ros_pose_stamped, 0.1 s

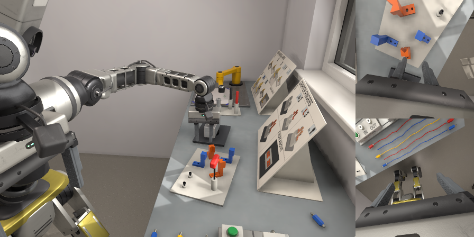R 319 -160 328, 0 0 -100, 0 -100 0, 110. L 348 473 94, 0 0 -100, -97 -25 0, 40. Base. Camera 598 -318 577, -37 82 -43, 92 39 -4
right_pose: {position: {x: 0.3194, y: -0.1596, z: 0.3284}, orientation: {x: -1.000, y: 0.000, z: 0.000, w: 0.000}}
right_gripper: {position: 0.1100}
left_pose: {position: {x: 0.3480, y: 0.4734, z: 0.0939}, orientation: {x: 0.791, y: -0.612, z: 0.001, w: 0.002}}
left_gripper: {position: 0.0403}
base: {forward: 0.0000, left: 0.0000, turn_left: 0.000}

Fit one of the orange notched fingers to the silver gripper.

right_pose: {position: {x: 0.3198, y: -0.1593, z: 0.3285}, orientation: {x: -1.000, y: 0.000, z: 0.000, w: 0.000}}
left_pose: {position: {x: 0.3480, y: 0.4734, z: 0.0889}, orientation: {x: 0.763, y: -0.646, z: 0.001, w: 0.002}}
